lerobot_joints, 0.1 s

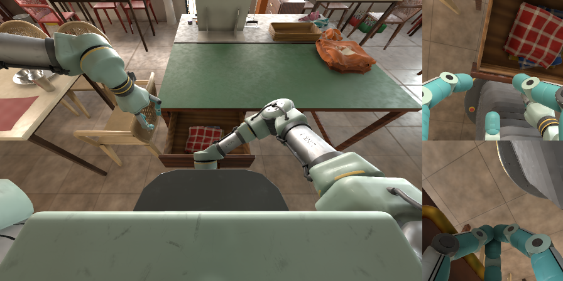R joints 71 3 -123 106 -146 78 153, 314 21 687, 5 0 -100, -53 85 -3, 0, tips 0 -6 147, 6 4 147, -7 4 147. L joints 121 49 -126 123 -105 73 2, 442 228 985, 14 -9 -99, 67 -73 16, 50, tips 0 33 147, 28 -17 146, -29 -17 147. Torso joints 368. Base. Head 0 58. Camera 95 2 1388, 53 0 -85, 0 -100 0
{"right_j1.pos": 70.8, "right_j2.pos": 3.2, "right_j3.pos": -123.4, "right_j4.pos": 106.0, "right_j5.pos": -146.2, "right_j6.pos": 78.4, "right_j7.pos": 152.6, "right_grip.pos": 0, "right_thumb_x.pos": 0.0, "right_thumb_y.pos": -6.4, "right_thumb_z.pos": 146.7, "right_index_x.pos": 6.5, "right_index_y.pos": 4.5, "right_index_z.pos": 147.2, "right_middle_x.pos": -6.8, "right_middle_y.pos": 4.4, "right_middle_z.pos": 147.1, "left_j1.pos": 121.4, "left_j2.pos": 48.6, "left_j3.pos": -126.5, "left_j4.pos": 123.4, "left_j5.pos": -105.5, "left_j6.pos": 72.7, "left_j7.pos": 1.5, "left_grip.pos": 35, "left_thumb_x.pos": 0.0, "left_thumb_y.pos": 33.1, "left_thumb_z.pos": 146.9, "left_index_x.pos": 28.4, "left_index_y.pos": -16.6, "left_index_z.pos": 146.4, "left_middle_x.pos": -28.8, "left_middle_y.pos": -16.7, "left_middle_z.pos": 147.1, "t1.pos": 368.3, "forward.pos": 0.0, "left.pos": 0.0, "turn_left.pos": 0.0, "pan.pos": 0.0, "tilt.pos": 58.0}

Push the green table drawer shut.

{"right_j1.pos": 70.8, "right_j2.pos": 3.2, "right_j3.pos": -123.5, "right_j4.pos": 105.0, "right_j5.pos": -146.7, "right_j6.pos": 78.2, "right_j7.pos": 152.2, "right_grip.pos": 0, "right_thumb_x.pos": 0.0, "right_thumb_y.pos": -2.2, "right_thumb_z.pos": 144.5, "right_index_x.pos": 1.3, "right_index_y.pos": 1.5, "right_index_z.pos": 144.3, "right_middle_x.pos": -2.0, "right_middle_y.pos": 1.6, "right_middle_z.pos": 144.4, "left_j1.pos": 121.4, "left_j2.pos": 48.6, "left_j3.pos": -126.5, "left_j4.pos": 123.4, "left_j5.pos": -105.5, "left_j6.pos": 72.7, "left_j7.pos": 1.5, "left_grip.pos": 36, "left_thumb_x.pos": 0.0, "left_thumb_y.pos": 33.4, "left_thumb_z.pos": 146.9, "left_index_x.pos": 28.5, "left_index_y.pos": -16.7, "left_index_z.pos": 146.4, "left_middle_x.pos": -29.0, "left_middle_y.pos": -16.7, "left_middle_z.pos": 147.0, "t1.pos": 368.3, "forward.pos": 0.0, "left.pos": 0.0, "turn_left.pos": 0.0, "pan.pos": -0.2, "tilt.pos": 57.9}
